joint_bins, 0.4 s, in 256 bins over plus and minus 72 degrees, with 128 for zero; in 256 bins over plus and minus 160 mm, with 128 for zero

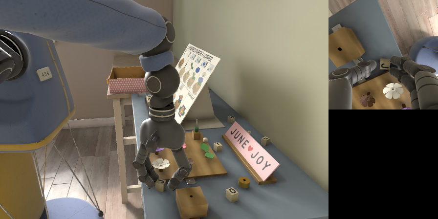R joints 135 59 -137 127 -73 14 -8, 581 -397 832, -1 0 -100, -93 36 1, 31, tips 0 -27 177, 15 26 178, -15 26 178. Torso joints 500. Camera 590 -907 1235, -1 93 -38, 100 1 0

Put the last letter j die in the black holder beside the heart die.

128 128 128 128 128 128 128 21 128 133 128 128 123 128 128 122 128 128
